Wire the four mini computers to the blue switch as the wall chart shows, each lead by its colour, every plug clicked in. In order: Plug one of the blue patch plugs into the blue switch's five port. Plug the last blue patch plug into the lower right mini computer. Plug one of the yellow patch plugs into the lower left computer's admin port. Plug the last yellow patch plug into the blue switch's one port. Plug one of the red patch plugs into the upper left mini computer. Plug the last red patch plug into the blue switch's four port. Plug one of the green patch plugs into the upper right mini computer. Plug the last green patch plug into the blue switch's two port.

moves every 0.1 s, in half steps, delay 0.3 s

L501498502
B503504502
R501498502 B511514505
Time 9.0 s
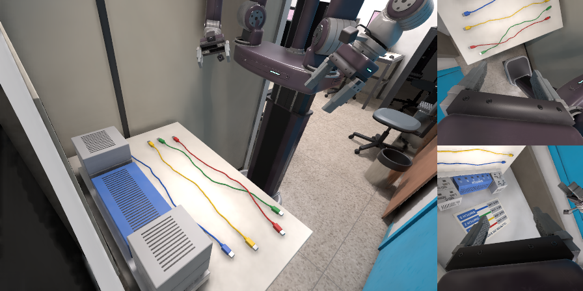C538 R502557447507532405595469497094e508470504 L571553381460591510484482597094e596449420

B521526510
B529535514
L499506482 B533540516
B531538515
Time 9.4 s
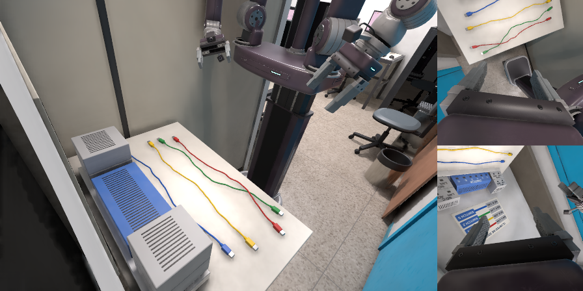C538 R503556443508531405595469498094e507470500 L573552378460591509483483597094e597449418

B526533513
B518522509
hold
hold
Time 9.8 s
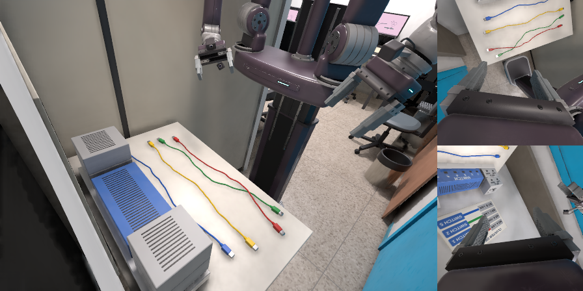C538 R504557415512532406595469502094e507470477 L577554353459591508479482596094e599449398

hold
hold
hold
hold
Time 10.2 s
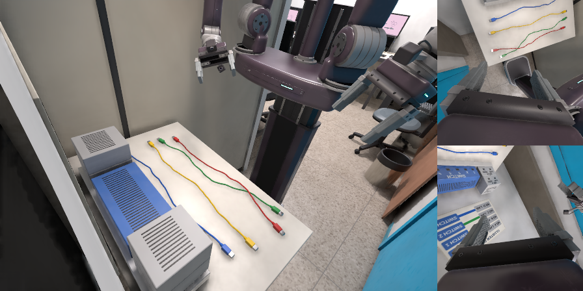C538 R505556412513531406595469503094e506470469 L578553350459591507478482596094e600449392

hold
hold
hold
hold
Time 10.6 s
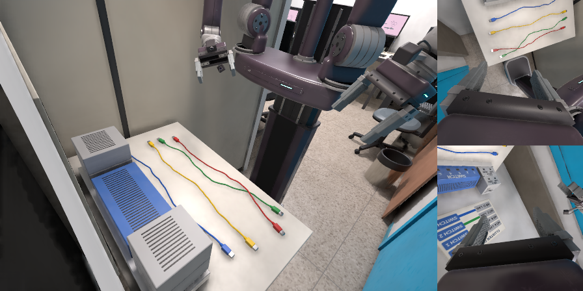C538 R505557411513532406595469503094e506470469 L578553349459591508478482596094e600449391

R487500500502512495460e496500497 L493502495498496501460
R473502496502526487460e485498492 L484504486496490500460e500502496
R461506496502538483460e478500484 L475508479494486501460e494504501
R453508498502546483469e490500481 L468508474491482500469e493506499
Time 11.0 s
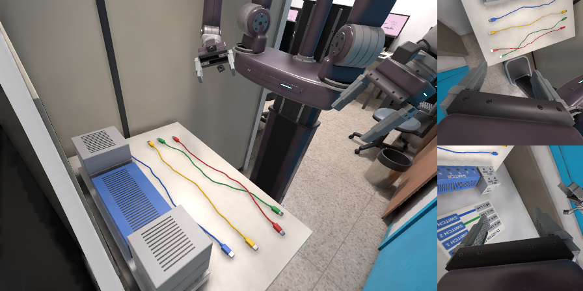C538 R505557412512532406595469502094e506470469 L578553350459591507477482596094e600449391

R452506499503550480500e508498480 L463508472491478500500
R453504500503548480500e515494476 L462508471489478501500
R455504501500548479500e513498473 L462510471490476503500
R458504502496548480500e516502471 L462510471490476503500
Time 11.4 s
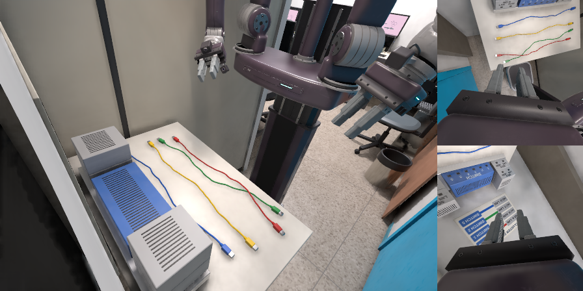C538 R497558411493533406589459479030e503470466 L573555346459591500468486594030e599450390

R457504505490548478500e521504471 L460510471490476503500e483504489
R460502505489546479500e520504469 L460508476492474502500e482502487
R461502507489548479500 L464508479493474504500e483506493
R462504509488548477500 L463510481493476504500
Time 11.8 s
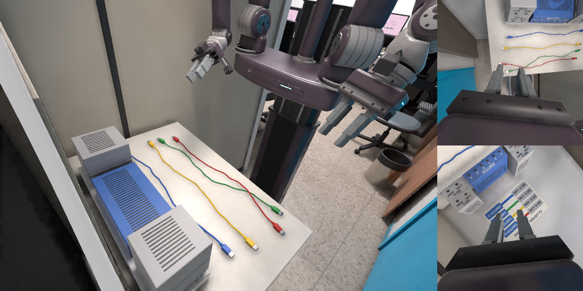C538 R486559411463536414565444448030e506469460 L564558338459590485451493587030e596451389

R464502508486546478500 L463508481493476504500
R465502507484546479500 L464508483493474504500
R468504508482544478500 L466508487495474503500
R472502511478544480500 L467508488495476503500
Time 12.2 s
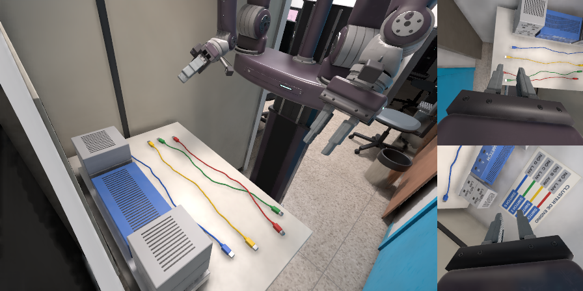C538 R478560412442537428535431437030e511470454 L555560334462589474436495577030e592453387

R472502511476544481500 L468508490495476503500
R473504510475544479500 L468510492495474503500
R475504509475542479500 L469510494496474502500
R476504510475542479500 L470510495496476502500
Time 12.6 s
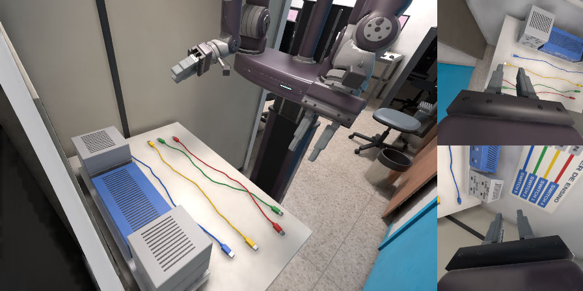C538 R471561414427538444503419441030e515470449 L548563330467587464423497564030e588456387

R478504510476540481500 L470510498497476504500
R480504509474540482500 L470510500496474502500
R482504509470540482500 L474512502496474502500
R485506510470540482500 L475512504496476502500e471516497
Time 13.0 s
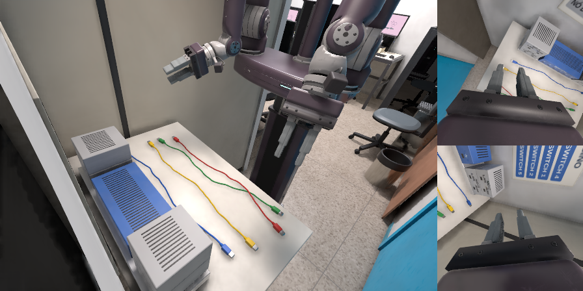C538 R465563416417541461475412460030e518471445 L541566329473586456412498548030e584462388

R486506508471538484500 L478512505496476502500e467510493
R485506506471538484500 L476512506497476499500
R486508508471538484500 L479514507497476499500
R487506509469538485500 L481512510497476499500
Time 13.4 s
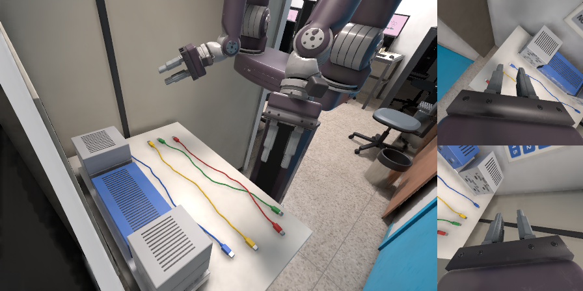C538 R461564418414545477456411490030e518470443 L535569329482584449405498530030e579466388

R489506508469538485500 L482512512497476499500
R491506505467538486500 L484510513497478499500
R492508502467538486500 L488508511497482499500
R493510504467538486500 L493506508497486499500
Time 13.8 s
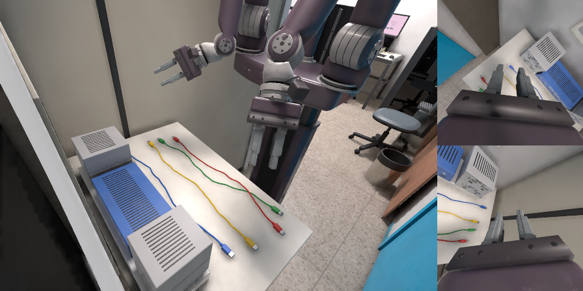C538 R458566419415551491448418524030e518470442 L531572330492583445401499512030e571469387

R495508503467538486500 L496504505
R494508501467538486500
R494508501467538486500
R494508501466538487500
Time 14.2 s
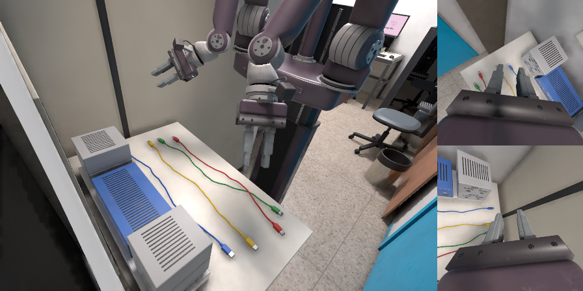C538 R455568420419559501452433557030e517470441 L528574332500582443400500500030e565472387

R495508498466536487500
R496508497467536486500
R498508496467538486500
R500508496467538486500
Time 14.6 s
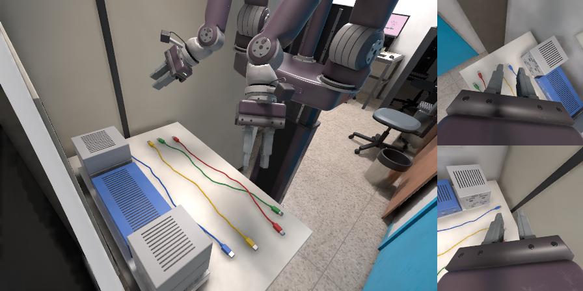C538 R454570420427568507467455583030e515470442 L528574332500582443400500500030e565472387

R499508494468536487500
R497508495468536487500
R497506495471534488500
R498504496476526490500
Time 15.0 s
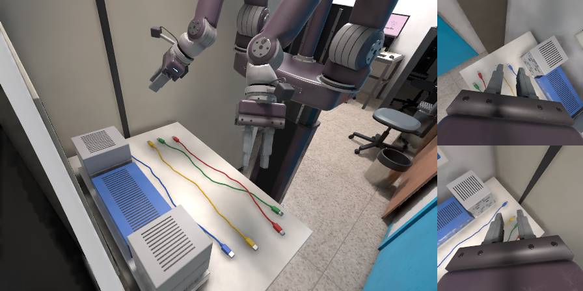C538 R453572418436576509490480597030e512469442 L528574332500582443400500500030e565472387

R501502497486514494500
hold
hold
hold
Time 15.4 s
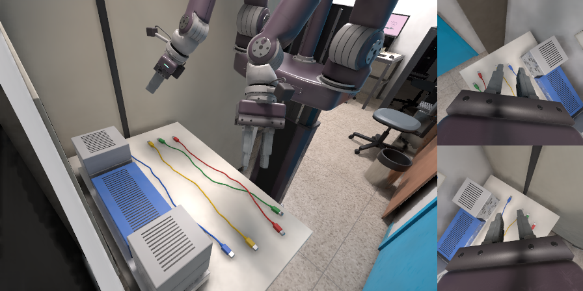C538 R452574417444583507511499599030e510469443 L528574332500582443400500500030e565472387

R501498502
R502498504 L503496501
R502496504
hold
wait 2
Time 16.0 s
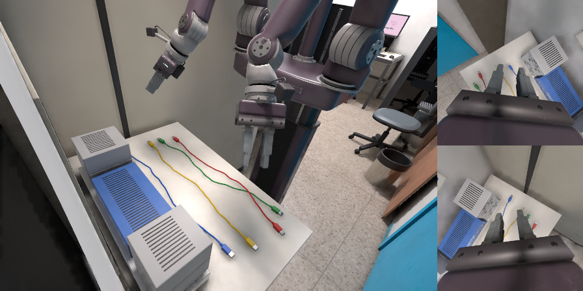C538 R452574417444583506512500599030e510469443 L528574332500582443400500500030e565472387

R501502502 L501502502
R501512502e499514498 L501512502e496512497
R501526502e499528498 L501526502e497526499
R503540501e498540496 L501538502e496538497
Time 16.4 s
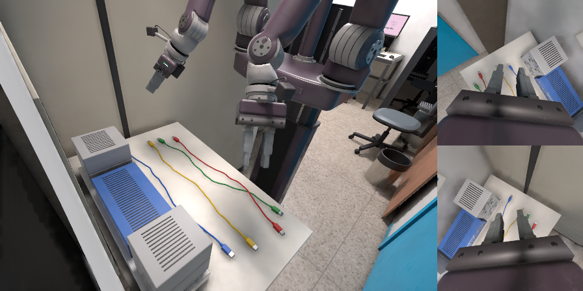C538 R452574417444583506511500599030e510469444 L528574332500582443400500500030e565472387

R503546501e497546495 L501546502e496544497
R501542502e499544498 L503542501e499544498
R502542504e500544500 L503542501e500544500
R502538504e500542500 L501538502e500542500
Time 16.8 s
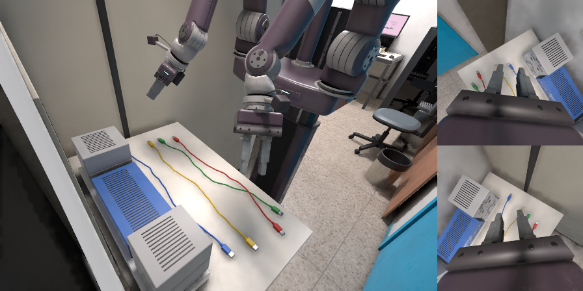C538 R452581417444583507512500599030e510474443 L528581332500582443400500500030e564477387

R503538501e500540500 L502538504e500542500
R503540501e499542498 L501540502e499542498
R501538502e499542498 L503540501e499542498
R501538502e500540500 L503538501e500540500
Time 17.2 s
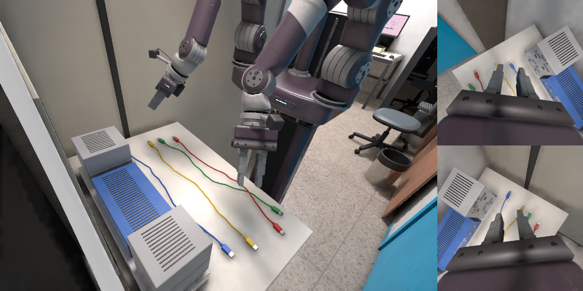C538 R452590417444583506512500599030e509483443 L528590332500582443400500500030e564487387

R501536502e500540500 L501536502e500540500
R501538502e500542500 L501538502e500540500
R501532502e501536502 L501530502e501536502
R503518501e504526503 L501518502e504526503
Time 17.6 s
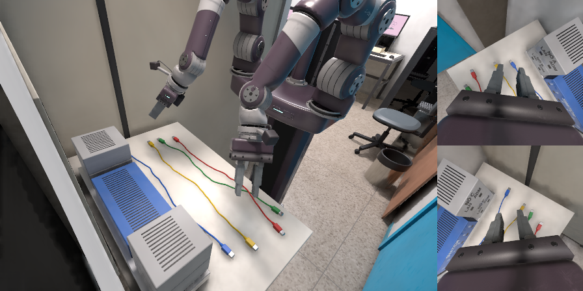C538 R452599417444583507512500599030e509492443 L528599332500582443400500500030e564495387

R503504501
L503500501
R501500502
hold
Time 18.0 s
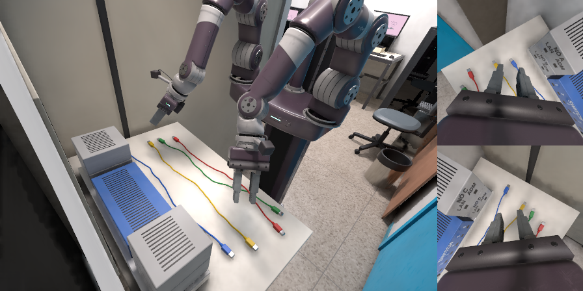C538 R453605417444583506511500599030e510499443 L528605332500582443400500500030e565503387

hold
R494506501500506500513 L497506499500492500496
R486514499500510500500 L492516498500484500500
R478522496500514500500 L486526496499476498500
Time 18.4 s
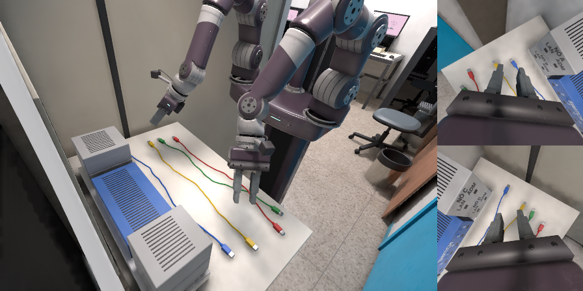C538 R452605417444583506511500599030e510500444 L528605332500582443400500500030e565503387

R470528495500518500500 L483530493499470498500
R466532495500520500500 L482532492500468500500
R463534495500522500500 L482534492500468500500
R465536494500524500500 L483534493500468500500
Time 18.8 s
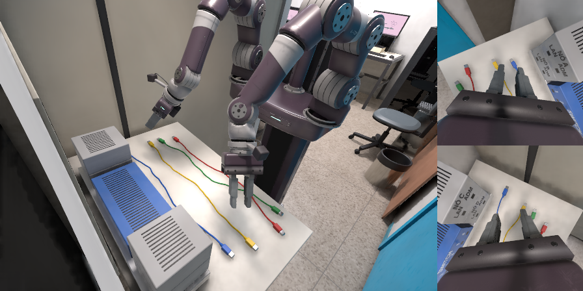C538 R449609417445583511520500598043e507503441 L526609331509582444401501486026e560507386

R465536494498524501500 L482534496498468501500
R463536495498522501500 L481534494498466501500
R463536495500522500500 L481534494497466499500
R466534495500522500500 L481534494499468498500
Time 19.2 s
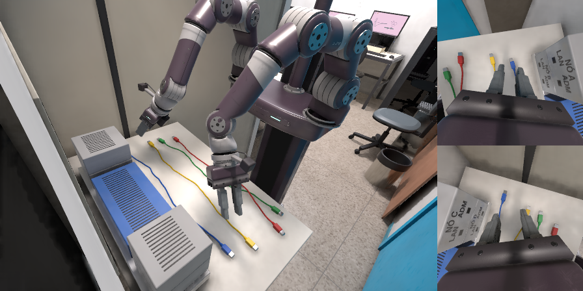C538 R440617415448583521536499593043e500511434 L522617329522582448407501462026e550516382

R470532495498520501500 L481532494500470500500
R475526495498516501500 L485528497498474501500
R482516496501512502500 L490520498498480501500
R491508500 L496510500
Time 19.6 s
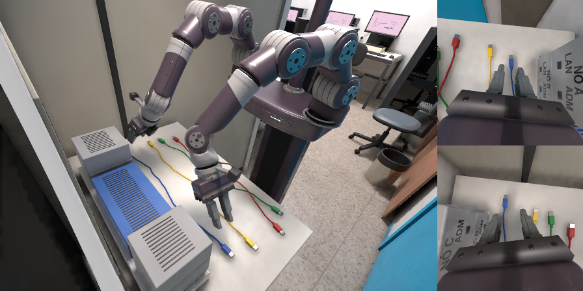C538 R432625414453583529552499586043e492522429 L517624328536581454420502440026e541528378

hold
R503498501498500501500
hold
R501500502500500500508 L504500498500500500500
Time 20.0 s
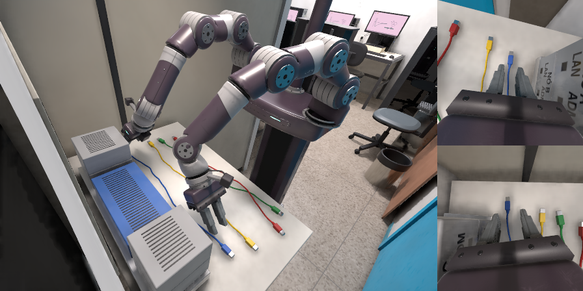C538 R429628414455583533558499582043e489529427 L515628327541581459428502431026e537536376

R494512506500502500500 L508512494500498500500
R486526512500504500500 L516526487
R483540518500506500500 L521538480500496500500
R479544520498508501500 L524544476500496500500
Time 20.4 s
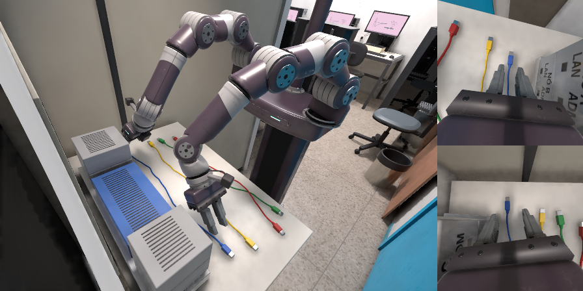C538 R429629414455583533558499582051e489529427 L515628327541581458428501431026e537536376

R481540519498506501500 L521540480
R485530515500504500500 L519530485499498503500
R490518510 L513518491
R495512507 L511512494
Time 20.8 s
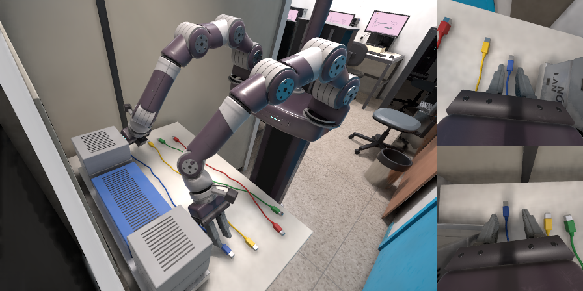C538 R425638418457583535562499578051e485536428 L519637322542581460429502429026e538542372

L505506497500500500500
R501500502
hold
L503498501
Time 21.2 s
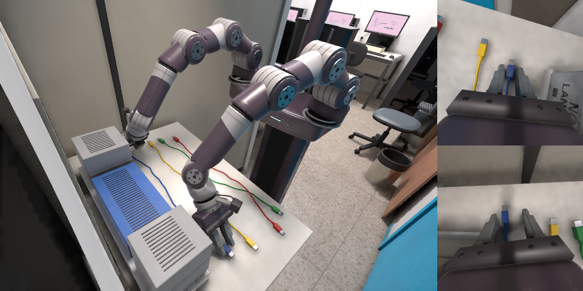C538 R422642419458583536563499577051e482541428 L521641320542581460430501429026e539545370

R501498502500500500460 L503498501500500500474
R501498502498500501460
R501498502498500501460
R501500502500500500486
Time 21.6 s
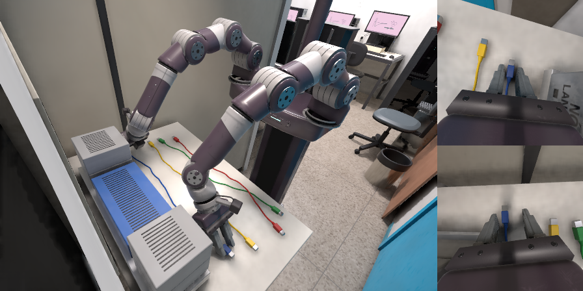C538 R422642419458583536563499578051e482542428 L521642320542581460430501429024e539546370

hold
hold
hold
hold
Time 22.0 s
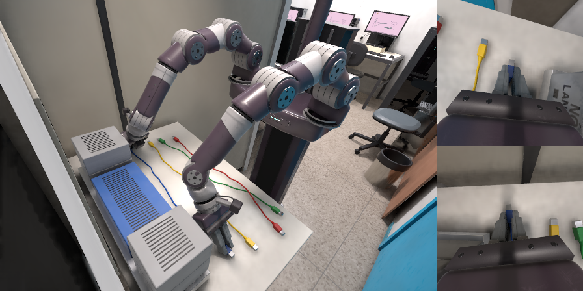C538 R422642420458583535563499577014e482541428 L522642320542582460430501429013e539546370

R503490501 L499488503500502500500
R506480499500496500500 L495476507500504500500
R509472495500490500500 L486470516500512500500
R511470492500484500500 L476470527500522500500
R514474488500478500500 L467474536500530500500
R518478486500472500500 L462478539500536500500
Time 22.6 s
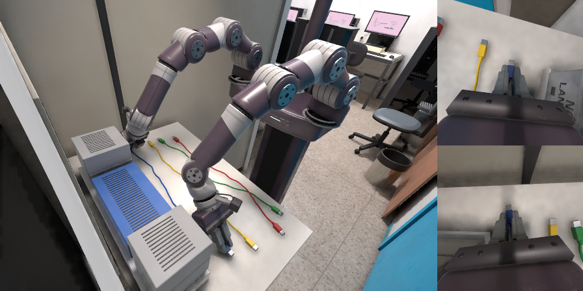C538 R423640419457583535562499578013e483540429 L521639320541582460429501430013e539544370

R519480485500468500500 L458482540500538500500
R519480485500466500500 L459482542500538500500
R518480483500466500500 L457480543500538500500
R520480482500466500500 L457480543501538502500
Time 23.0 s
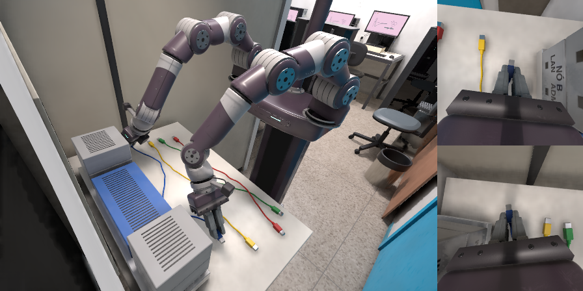C538 R425635417452583527549499587013e486533429 L514634327532581451416501446013e538537377

R521480484500466500500 L457480543503538501500
R521480484500468500500 L457482543502540499500
R521480484500468500500 L455480544500540500500
R521482484500466500500 L458482545501538502500
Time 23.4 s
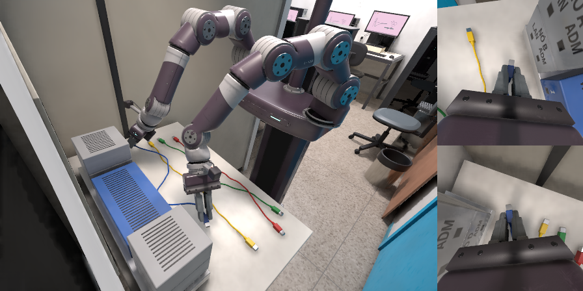C538 R428632413447583516528499596013e490526431 L506631335519581445405501469013e538531385

R521482484500466500500 L458482545501538502500
R523484483497466499500 L457486543500538500500
R523490483497466499500 L458494545500538500500
R523496483500466500500 L456502546501540502500
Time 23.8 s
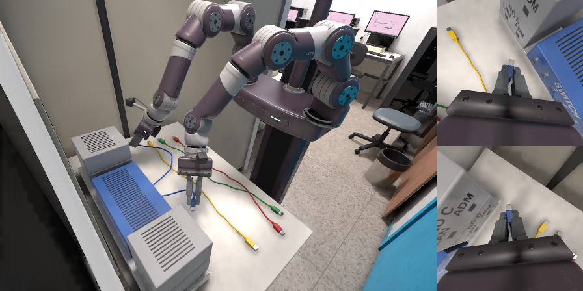C538 R433627409444583501500499600013e494521435 L495627346501582442400501501013e538527391

R523504483500468500500 L457508548501538502500
R525510482500468500500 L457510548501538502500
R526512481500466500500 L457512548503540501500
R526510481500466500500 L457512548503540501500
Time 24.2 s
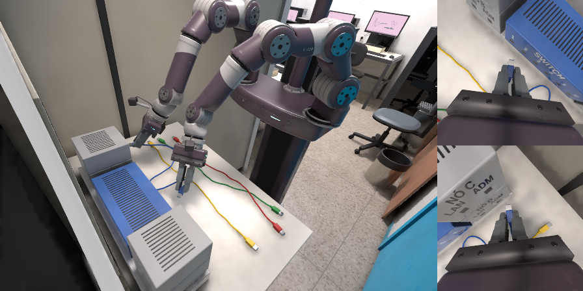C538 R438625405446583487475499597013e497519439 L486625355484582444404502529013e538525396

R526510481497466499500 L457512548500538500500
R525510482497468499500 L459510547501538502500
R520508487500472500500 L467508540501532502500
R518506491500480500500 L476506531501524502500
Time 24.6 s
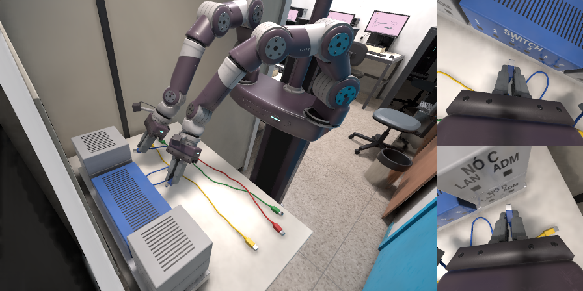C538 R443628401451583474452499588013e500523443 L476628366469582452417501556013e537527400

R511502494500490500500 L486504516501514502500
hold
hold
L503496501500500500500
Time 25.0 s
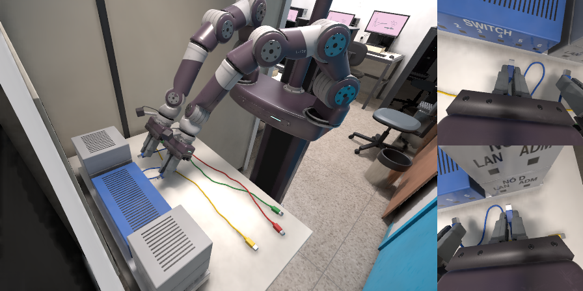C538 R447631398458583465436499576013e504528447 L468631374459582460432501573013e536530402

hold
hold
hold
hold
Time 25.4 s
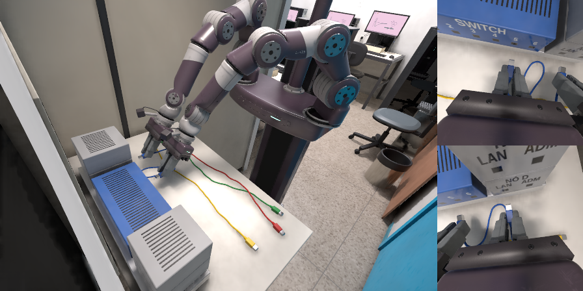C538 R447631398458583464434499576013e504529448 L468631375458582462434501575013e536530402

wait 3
R493500490500498500500 L492498489
R483500482 L481498481
R480500479 L477500478
R481498481 L480498479
R484496483 L484496483
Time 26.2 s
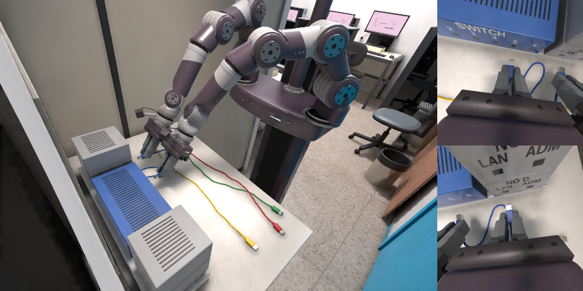C538 R446631396459584464434499575013e503529447 L466631374458582462434501575013e536530401

R489494488 L488496486
R493496490 L490498490
R494498492 L493498490
R492498493 L494498492
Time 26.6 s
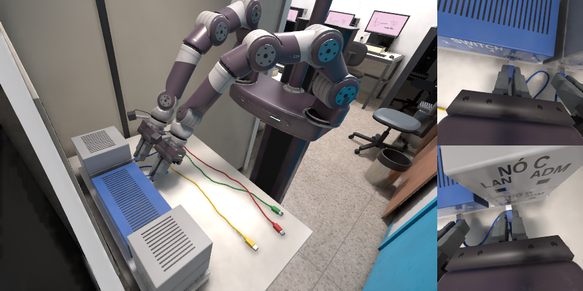C538 R441631393459584464434499575013e499529443 L462631370458582462434501575013e533532399

R491496491 L493498490
R487496489 L489498488
R487498489 L489498488
R486498487 L486498487
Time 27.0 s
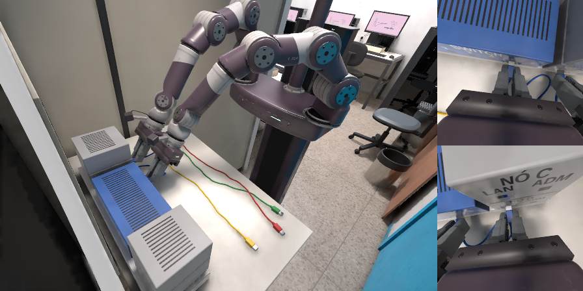C538 R440631391459584464434500575013e497529441 L460631368458582462434501575013e531532398

R485498485 L485498485
R486498487
hold
R495496496 L495498496
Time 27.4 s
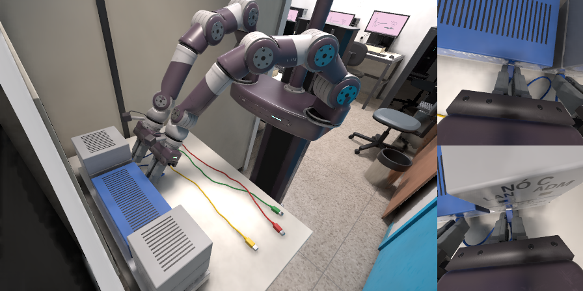C538 R439631390459584464434500575013e495529439 L459631367458583462434501575013e530533396

R500496500 L500498500
R504496503 L504498503
R506496503 L505498504
hold
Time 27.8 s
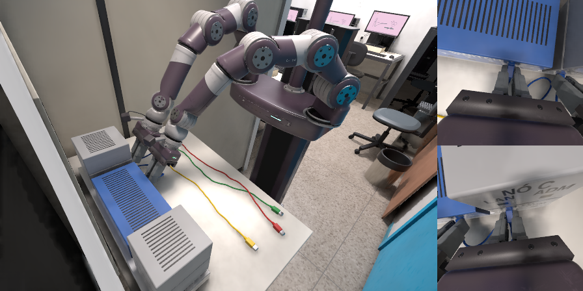C538 R438631390459584464434500575013e495529439 L459631367458583462434501575013e530533396

hold
R506496503500500500514 L505498502500500500514
R506496503500500500511 L505498502500500500511
hold
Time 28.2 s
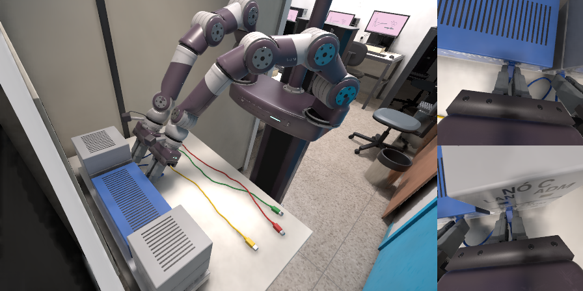C538 R438631390458584464434499575013e496529440 L459631367458582461434501575013e531533397

R503498501
R501498502 L503496501
R505488504 L509484504
R509474509 L521470509
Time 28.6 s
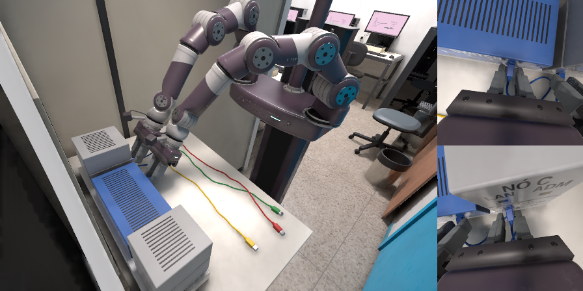C538 R439631390458583464434499575024e497529441 L459631367458582461434501575024e531533397

R514468513498506501500 L543466509500500500505
R513470516498512501505 L570472504
R511480517501520502500 L594486498500500500500
R507492517503526501497 L607498493500500500497
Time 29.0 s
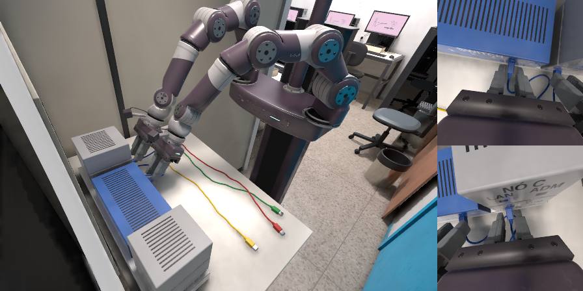C538 R440628392458583464434500575024e497526442 L462627368458582461434501575024e533529398

R505500518500530500500 L612504488500498500500
R504500520500532500500 L606506487500494500500
R505502522500532500500 L589506484501486497500
R504502520501532502500 L567504478501476497500
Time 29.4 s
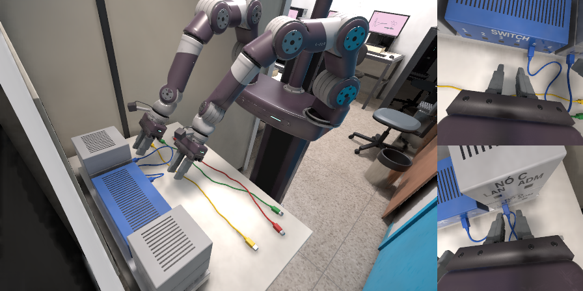C538 R441624395453583471447499585026e499520440 L481624368457582461434500575026e546522398

R504504520501532502500 L547504473501468497500
R505504522501532502500 L538504469502462499500
R504502520500532500500 L533502469502460499500
R507502521500532500500 L534500471500460500500
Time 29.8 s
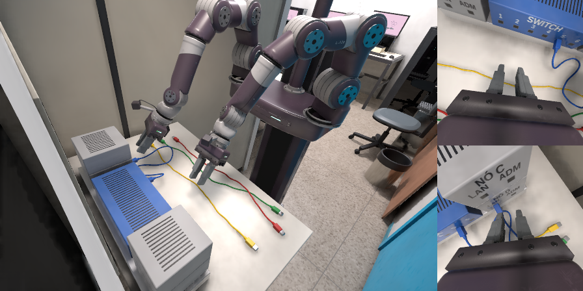C538 R442625399446583483469499595026e499518436 L498625363462582457425500566026e558521398

R506500520501532502500 L534500471499462498500
R507502521501532502500 L532500471500462500500
R507502521500532500500 L532502471502462499500
R507502521500532500500 L532502471502462499500
